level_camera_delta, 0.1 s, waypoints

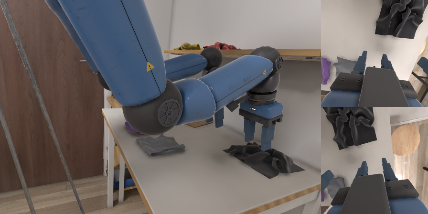R 296 205 492, 21 97 12, 42 2 -91, 44. L 214 205 646, 23 97 8, 41 -2 -91, 44. Base. Camera 336, 2 25 97, 100 -8 0

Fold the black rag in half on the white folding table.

R500529500 L500529500500500500500 B500500500
